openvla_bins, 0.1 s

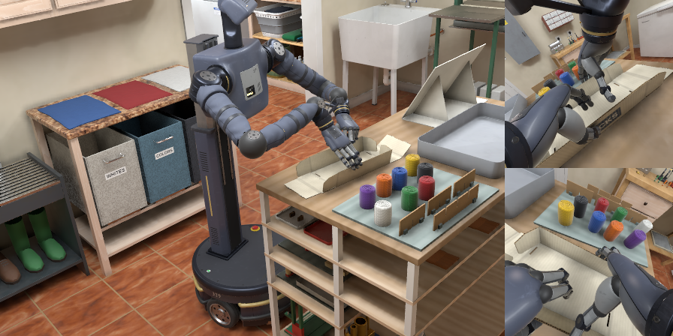R 339 -42 2020, 21 71 67, 57 47 -67, 96, tips 15 -36 106, 21 130 107, 4 131 108, -13 131 104, -30 124 84. L 344 -75 2088, -8 99 15, -30 -16 94, 42, tips 15 -17 125, 24 -74 126, 6 -74 125, -10 -40 66, -21 -39 60. Base. Camera 973, -9 -89 -45

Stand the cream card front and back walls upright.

128 130 131 122 129 123 255 128 128 128 128 128 128 127 127 129 128 128 128 128 128 128 129 129 127 128 128 128 106 128 128 128 128 128 128 128 128 128 128 128 128 128 128 128 128 128 128
